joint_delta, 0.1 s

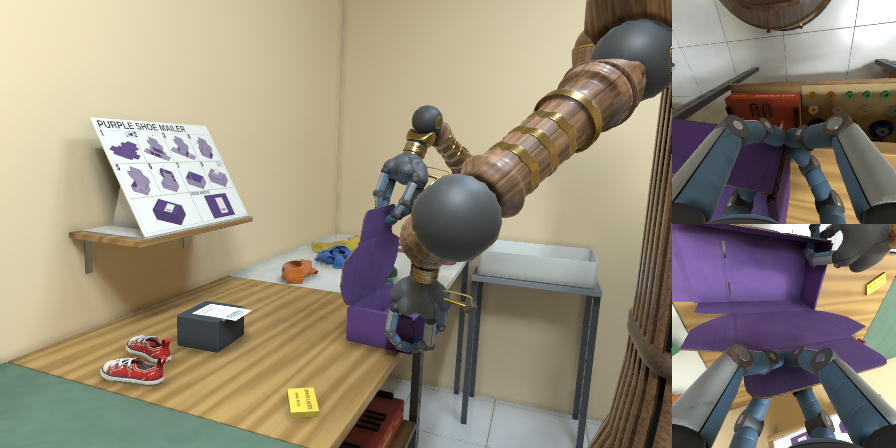R joints 51 56 -82 132 59 -94 26, 570 -66 286, 25 33 -91, 66 63 41, 3, tips 0 -11 177, 10 0 178, -1 11 178, -10 1 178. L joints 61 62 -127 127 40 -68 30, 444 111 23, 13 -21 -97, -63 74 -25, 10, tips 0 12 168, 12 2 169, 4 -18 171, -15 6 169. Torso joints 401. Base. Camera 206 1184 471, 37 -91 -16, -92 -38 3

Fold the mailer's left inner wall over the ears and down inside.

R497501505493508498501497t502511494i486504491m500478485r519500488 L503500499500501505498490t500497498i486498490m496518487r517495490
